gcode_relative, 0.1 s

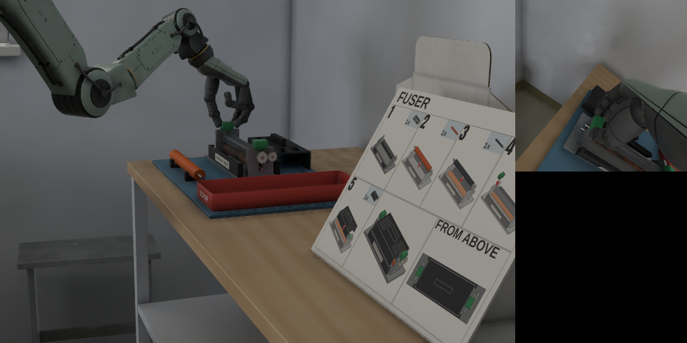R 678 323 107, 0 0 -100, 100 -9 0, 24, tips 20 35 148, 31 78 150, 8 78 150, -13 48 75. Base. Camera -44 -1432 411, 41 89 -22, 91 -42 1

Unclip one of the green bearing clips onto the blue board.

G91 G1 X0.1 Y-2.1 Z10.9 A0.0 B0.0 C0.0 S8.5
